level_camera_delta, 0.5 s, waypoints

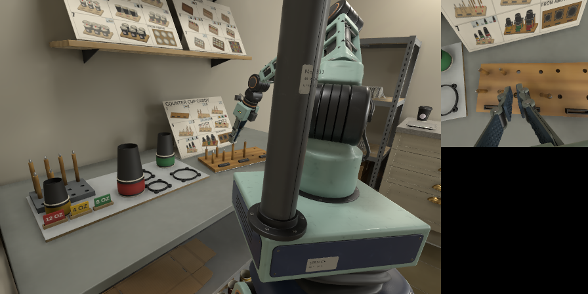R 72 316 1055, -30 91 28, 67 -1 75, 12. Camera 445, 1 33 95, 100 -4 0

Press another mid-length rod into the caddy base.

R481491500500500500509
